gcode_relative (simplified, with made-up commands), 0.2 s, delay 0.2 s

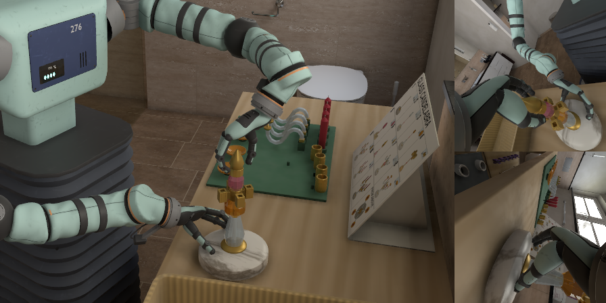R 469 35 36, 80 14 -59, -11 99 8, 79, tips 3 -6 103, 13 87 104, 3 85 105. L 505 39 237, 0 -2 -100, 44 90 -2, 42, tips 13 -12 104, 20 -66 105, 5 -66 106. Base. Camera 1036 -834 818, -47 74 -48, 84 55 2

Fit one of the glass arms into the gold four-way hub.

T1 G91 G1 X0.0 Y0.0 Z0.0 A0.0 B0.0 C0.0 S78.4
T2 G91 G1 X0.0 Y0.0 Z0.0 A0.0 B0.2 C-0.2 S41.7
